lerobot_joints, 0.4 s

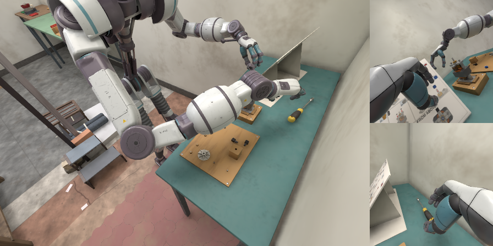R joints 69 19 -60 95 49 -48 34, 720 208 966, -4 48 -88, 81 53 25, 55, tips 21 20 154, 34 95 155, 9 96 155. L joints -15 40 29 126 95 -37 -48, 498 394 958, 53 -31 -79, -67 41 -61, 40, tips 21 -28 153, 30 -89 155, 6 -89 154. Torso joints 507. Base. Camera 802 -479 1524, -48 45 -76, 78 62 -12
{"right_j1.pos": 69.2, "right_j2.pos": 19.1, "right_j3.pos": -60.2, "right_j4.pos": 95.1, "right_j5.pos": 48.7, "right_j6.pos": -48.0, "right_j7.pos": 34.2, "right_grip.pos": 46, "right_thumb_x.pos": 21.2, "right_thumb_y.pos": 19.9, "right_thumb_z.pos": 153.6, "right_index_x.pos": 33.6, "right_index_y.pos": 94.6, "right_index_z.pos": 155.2, "right_middle_x.pos": 8.8, "right_middle_y.pos": 96.1, "right_middle_z.pos": 154.7, "left_j1.pos": -14.8, "left_j2.pos": 39.9, "left_j3.pos": 29.3, "left_j4.pos": 125.6, "left_j5.pos": 95.1, "left_j6.pos": -37.3, "left_j7.pos": -48.1, "left_grip.pos": 34, "left_thumb_x.pos": 21.5, "left_thumb_y.pos": -27.8, "left_thumb_z.pos": 153.2, "left_index_x.pos": 29.6, "left_index_y.pos": -88.5, "left_index_z.pos": 154.7, "left_middle_x.pos": 6.0, "left_middle_y.pos": -88.8, "left_middle_z.pos": 154.3, "t1.pos": 507.5, "forward.pos": 0.0, "left.pos": 0.0, "turn_left.pos": 0.0}

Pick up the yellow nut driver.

{"right_j1.pos": 59.3, "right_j2.pos": 9.9, "right_j3.pos": -52.7, "right_j4.pos": 86.4, "right_j5.pos": 28.4, "right_j6.pos": -41.8, "right_j7.pos": 53.4, "right_grip.pos": 43, "right_thumb_x.pos": 21.3, "right_thumb_y.pos": 21.7, "right_thumb_z.pos": 153.5, "right_index_x.pos": 33.6, "right_index_y.pos": 93.0, "right_index_z.pos": 155.2, "right_middle_x.pos": 8.8, "right_middle_y.pos": 92.8, "right_middle_z.pos": 154.7, "left_j1.pos": -14.8, "left_j2.pos": 39.9, "left_j3.pos": 29.3, "left_j4.pos": 125.6, "left_j5.pos": 95.2, "left_j6.pos": -37.3, "left_j7.pos": -48.2, "left_grip.pos": 34, "left_thumb_x.pos": 21.6, "left_thumb_y.pos": -27.4, "left_thumb_z.pos": 153.3, "left_index_x.pos": 29.6, "left_index_y.pos": -88.4, "left_index_z.pos": 154.3, "left_middle_x.pos": 5.5, "left_middle_y.pos": -88.7, "left_middle_z.pos": 154.4, "t1.pos": 507.4, "forward.pos": 0.0, "left.pos": 0.0, "turn_left.pos": 0.0}
